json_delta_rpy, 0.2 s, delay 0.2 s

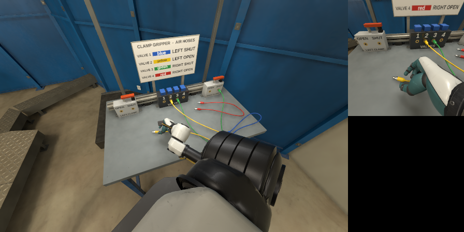R 392 -322 64, 48 36 -80, 62 -79 2, 14, tips 15 27 125, 15 67 125, 6 44 74, -10 40 66, -21 39 59. Base. Head -48 49. Camera 42 -63 688, 44 -49 -76, -74 -67 0

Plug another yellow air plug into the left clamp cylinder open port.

{}
